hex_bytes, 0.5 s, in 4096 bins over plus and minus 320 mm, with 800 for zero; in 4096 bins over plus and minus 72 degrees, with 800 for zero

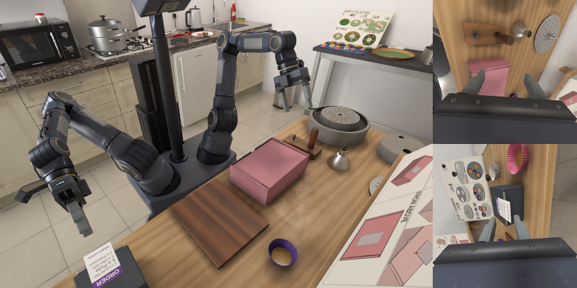R -320 474 312, 55 47 -69, -29 88 37, 36. L 273 385 724, 24 85 -47, 60 -51 -61, 80. Base. Camera 586, -2 60 80, 100 3 0

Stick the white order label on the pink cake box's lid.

7FF800919800800800ABB80080080080080080044E800800800
